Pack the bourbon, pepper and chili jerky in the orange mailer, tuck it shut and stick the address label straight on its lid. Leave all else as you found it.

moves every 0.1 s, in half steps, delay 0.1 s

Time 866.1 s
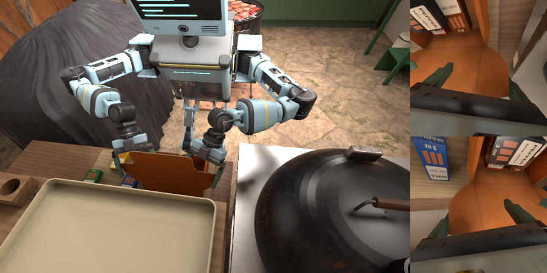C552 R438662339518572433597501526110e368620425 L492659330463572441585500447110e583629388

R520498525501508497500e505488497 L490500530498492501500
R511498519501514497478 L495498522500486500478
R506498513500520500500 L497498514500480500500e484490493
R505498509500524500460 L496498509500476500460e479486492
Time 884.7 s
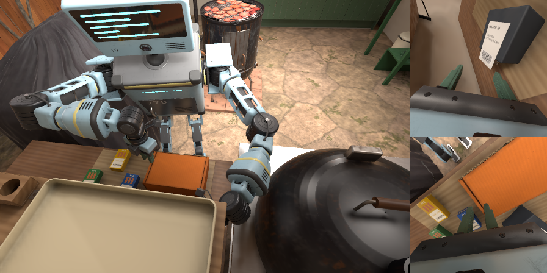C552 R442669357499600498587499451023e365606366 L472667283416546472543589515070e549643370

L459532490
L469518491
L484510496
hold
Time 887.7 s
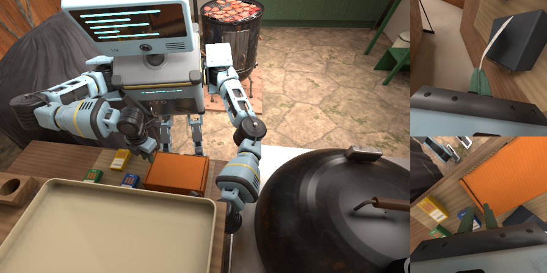C552 R441669356499600498587499451023e365606366 L465661285411544489543590506000e536641365

L511482575501518502500e569498521
L516490591501514502500e589512535
L517492602501512502500e591514543
L517496609501510502500e594508551
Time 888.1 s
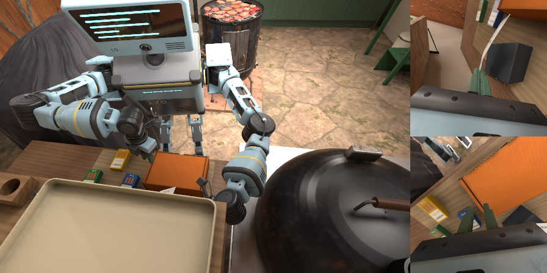C552 R442669356499600498587499451023e365606366 L467657299410543501543590500000e548641369

L518498611500508500500
L519502612
L518504611501502502500
L516514600501502502500
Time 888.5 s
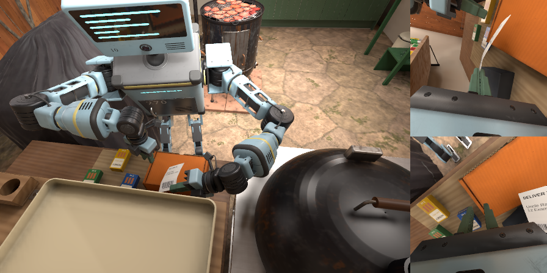C552 R441669357500600498587499451023e365606366 L470657323410543505543590497000e567643381

L511530580e545508547
L506544548e526512531
L501552513e507518512
L499554491
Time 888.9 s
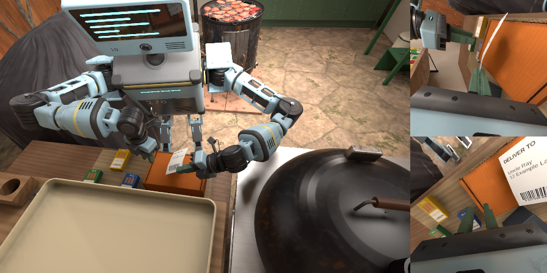C552 R441669357500600498587499451023e365606366 L473663340410543506542591497000e577645391

L497542483
L498530489
hold
hold
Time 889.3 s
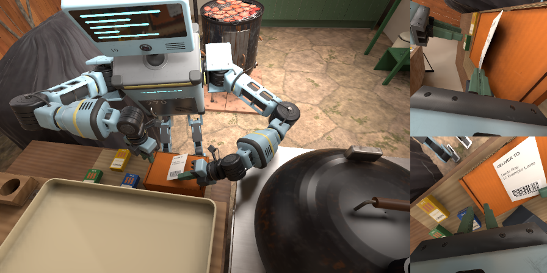C552 R441669356499600498587499451023e365606366 L472672338410542506542591497000e576649390

hold
R513502502 L499508498
R531504505 L499514498
R559506509500498500500 L500512500
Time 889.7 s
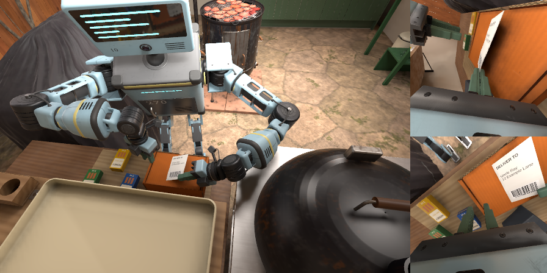C552 R442669357499600498587499451023e366606365 L472673338410543506542591497000e575650390

R580508512
R591510515500498500500
R591512515500498500500e590504490
R573526512e571508494
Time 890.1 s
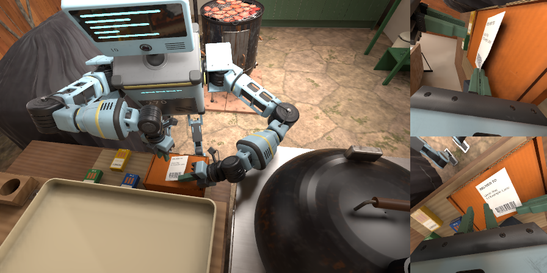C552 R458671359499600498588500453023e382607362 L472675338410542506542591497000e575651390

R549540508e551518495
R525542503501498497500e525524494 L500500500
R507532500
R500524500500500500500
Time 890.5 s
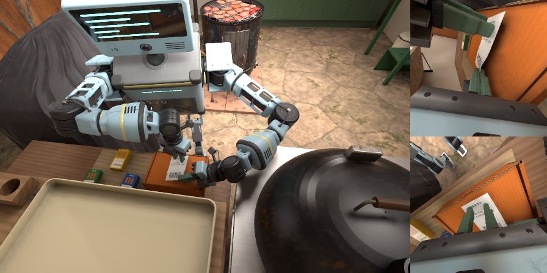C552 R470678361499600498589499454023e394611361 L472675338410542506542591497000e575651390

R499516498
R500508500
hold
hold
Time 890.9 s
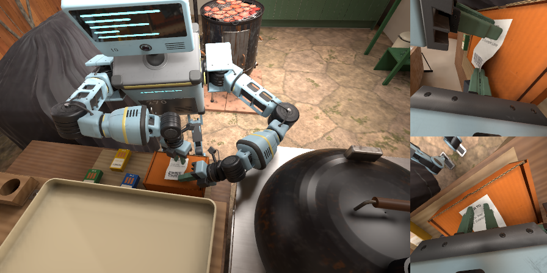C552 R470681361500600498589499453023e394612361 L472674338410543506542590497000e575651390

L500500500500500500513
hold
hold
hold
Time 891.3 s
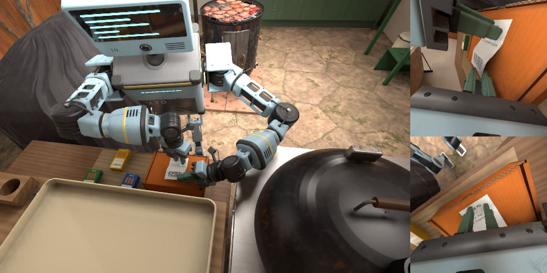C552 R470681361500600497589499453023e394612361 L472674338410543506542590497013e575651390

R500508500 L502498499
L503494498
R499510498499500498500 L512492497
R499510498498500492500 L526494496
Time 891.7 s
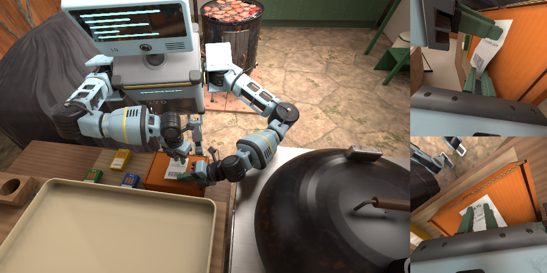C552 R470681361500600497589499453023e394612361 L472674338410543506542590497013e575650390

R499510498497500490500 L544492504
L563486518
R499512498503500505500 L571476539
R499512498509500515500 L563466562e555468572
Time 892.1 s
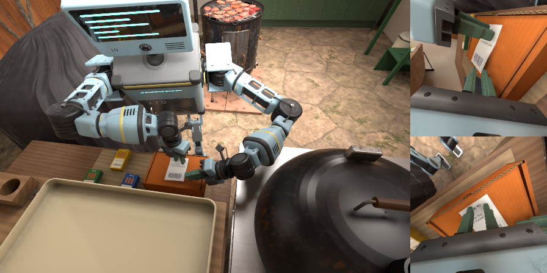C552 R470681361504600496588495454023e393612360 L484671341410543506543590497013e583648400

R500510500509500515500 L552462578
L540462586
R498502497 L529470574
R495488491 L518480552
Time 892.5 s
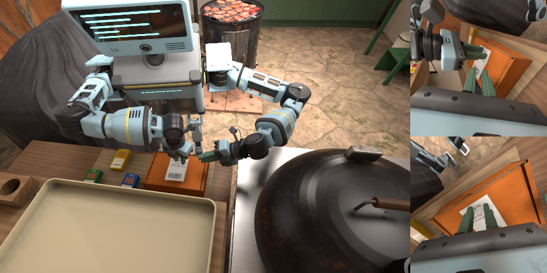C552 R470681361495600500588504453023e396612361 L494664356410543506543590497013e592642413

R491480473501500502500 L509488530501502502537
R486486446
R485504448 L501500502
R492520472
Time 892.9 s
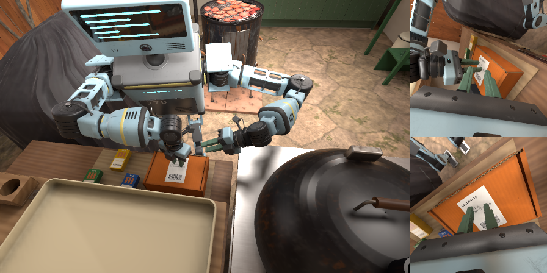C552 R469679355495600500588505454023e395612361 L496661364410542506542591497033e595640420

R499522494
R501514502
R501514502497500495500
R501514502493500485500e471502499
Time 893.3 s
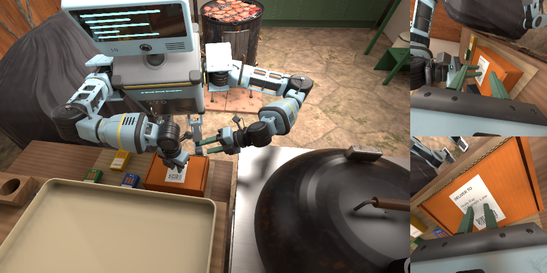C552 R468681351495600499588504453023e394614360 L496661364410542506542591497050e595640420

R501514502492498484500e469498500
Re483506499
R499506498501500497500
R499490494
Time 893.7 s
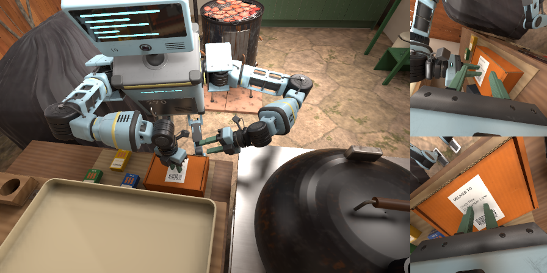C552 R468681351504600495589494454023e389614360 L496661364410542506542591497050e595640420

R496484474
R495488449
R495504449
R499518475
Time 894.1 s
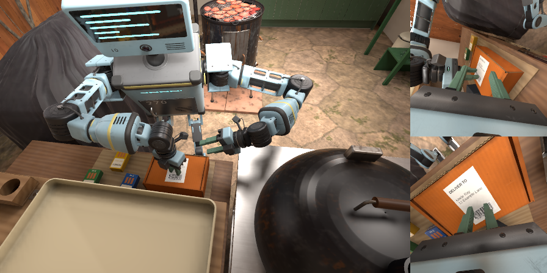C552 R467679345504600495588494454023e389614360 L496661364410542506542591497050e595640420

R500522496
R500514500
R500516500503500505500
R500516500509500515500
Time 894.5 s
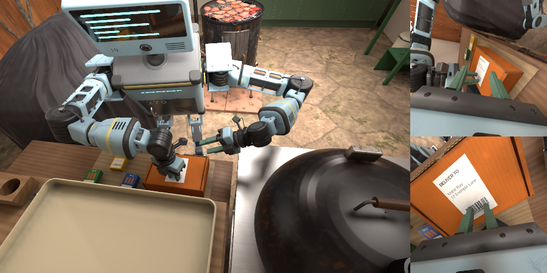C552 R467681342504600495588494454023e389615360 L496661364410542506542591497050e595640420

R500516500510500517500
hold
hold
hold
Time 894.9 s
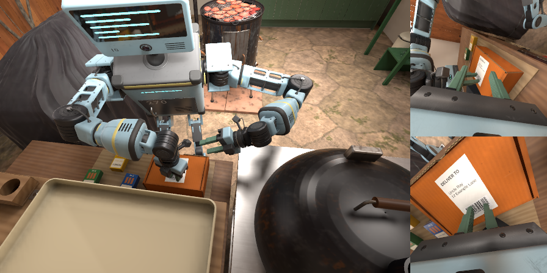C552 R467681342495600499588504454023e394615360 L496661364410542506542591497050e595640420

hold
hold
L501500495
hold
hold
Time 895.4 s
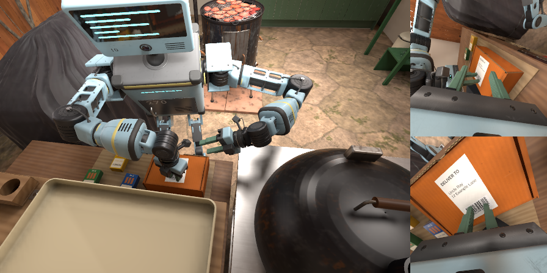C552 R467681342496600499589503454023e394615360 L496661364410542506542591497050e594640420

hold
R498502501
R498486504502500503527e502486503
R490458518501500502500e488466507
R478436537
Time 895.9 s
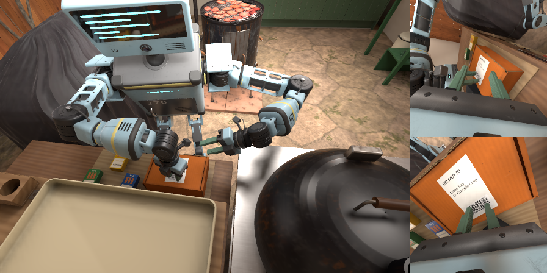C552 R466678342495600500588505454035e394614360 L496661363410542506542591497050e594640420

R468434555
R461440563
R460444564 L500502500
R464448560
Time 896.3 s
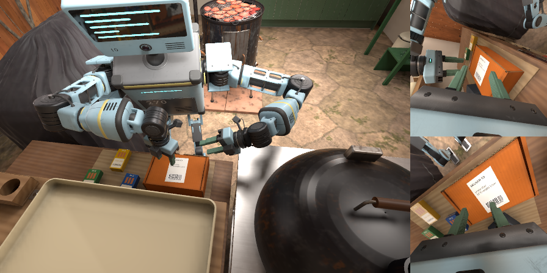C552 R459664355495600500588504454050e386605362 L496661363410542506542591497050e594640420

R473462544
R483476529
R492490514
R498498504
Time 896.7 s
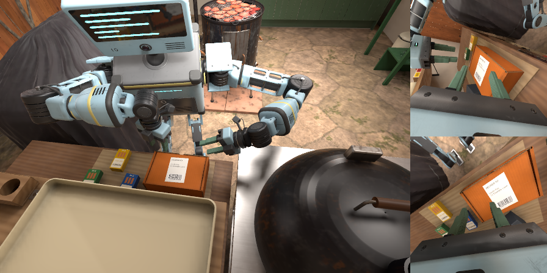C552 R454657363495600500588504453050e379600365 L496661364410542506542591497050e594640420

hold
hold
hold
hold
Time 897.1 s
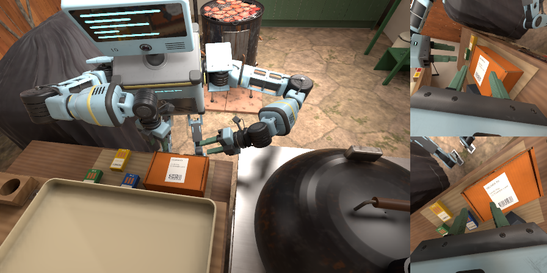C552 R454657363495600500588504453050e379599365 L496661363410542506542591497050e594640420

hold
hold
hold
hold
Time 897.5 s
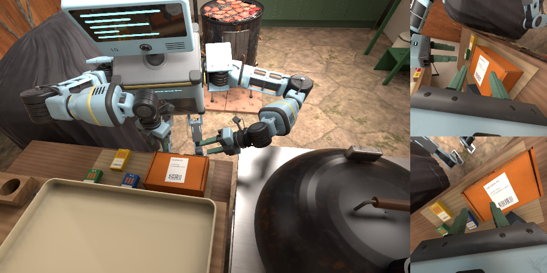C552 R454657363495600500588504453050e379600365 L496661363410542506542591497050e594640420

done
